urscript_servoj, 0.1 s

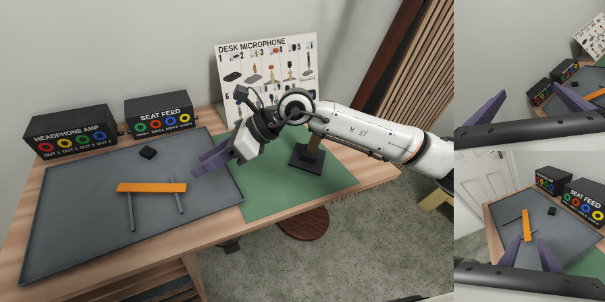R joints 58 45 -63 107 -90 55 -8, 484 -30 101, 17 72 -67, 87 -43 -23, 46. L joints -12 54 58 141 -106 73 -10, 430 389 350, 95 -14 -28, -25 -88 -40, 128. Torso joints 386. Base. Head -13 46. Camera 148 -18 494, 68 -16 -72, -22 -97 0
servoj([1.0208, 0.7874, -1.1064, 1.8593, -1.5769, 0.9522, -0.1457]) # right
rq_move(164) # right
servoj([-0.2059, 0.9381, 1.0181, 2.4626, -1.8478, 1.2711, -0.1832]) # left
rq_move(0) # left
set_torso([0.386])
set_base([0.000, 0.000, 0.0000])
set_head([-0.2263, 0.8041])

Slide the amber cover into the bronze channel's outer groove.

servoj([1.0216, 0.7325, -1.1451, 1.8382, -1.6410, 0.9475, -0.2529]) # right
set_base([0.000, 0.000, -0.0003])
set_head([-0.2247, 0.8034])
